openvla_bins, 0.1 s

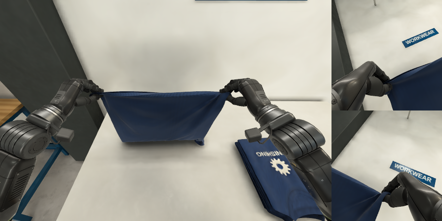R 201 -63 467, -37 -13 92, -6 -98 -17, 0, tips 16 39 125, 21 50 126, 5 48 125, -12 47 122, -28 49 109. L -228 -63 466, 37 -14 92, -6 98 17, 0, tips 16 -38 125, 20 -51 126, 4 -48 126, -13 -47 121, -28 -48 110. Base. Head 0 43. Camera 686, 0 -73 -68

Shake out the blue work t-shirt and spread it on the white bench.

128 134 128 128 128 128 0 128 128 128 128 128 128 128 128 128 128 128 128 128 128 128 128 134 127 128 128 128 0 128 128 128 128 128 128 128 128 128 128 128 128 128 128 128 128 128 128 128 128
